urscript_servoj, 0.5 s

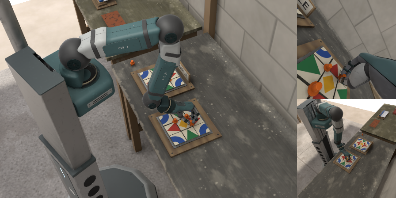R joints 38 72 127 -72 -18, 388 -253 59, 11 -32 -94, 89 -39 24, 5, tips 15 35 124, 24 55 125, 6 56 125. Torso joints 846. Base. Camera -341 -928 1340, 40 53 -75, 74 -67 -7
servoj([0.6665, 1.2612, 2.2223, -1.2605, -0.3109])
rq_move(241)
set_thumb([0.015, 0.035, 0.124])
set_index([0.024, 0.055, 0.125])
set_middle([0.006, 0.056, 0.125])
set_torso([0.846])
set_base([0.000, 0.000, 0.0000])

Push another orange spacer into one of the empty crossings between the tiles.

servoj([0.6674, 1.2717, 2.2123, -1.2613, -0.3131])
rq_move(255)
set_thumb([0.015, 0.043, 0.121])
set_index([0.022, 0.051, 0.124])
set_middle([0.006, 0.052, 0.124])
